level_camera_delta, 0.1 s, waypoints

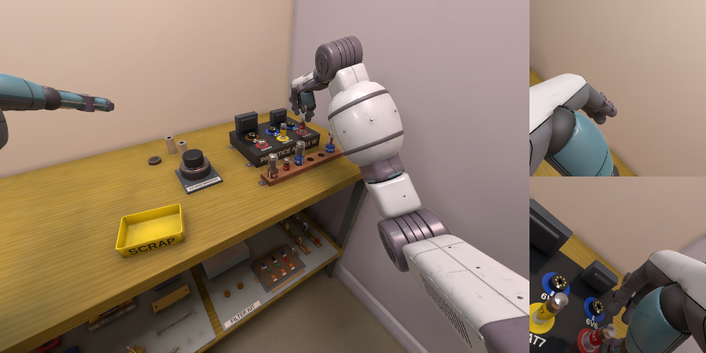R 136 286 727, 14 95 27, -41 -20 89, 29, tips 21 33 153, 34 83 154, 9 83 154. L -331 117 355, 17 34 92, 98 5 -20, 119, tips 21 13 152, 30 -130 154, 6 -130 154. Base. Head -14 38. Camera 415, 0 61 79, 100 0 0

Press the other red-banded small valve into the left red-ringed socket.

R486492461500491499504t501497500i500501500m500502500 L500500500 B500500500 E499500
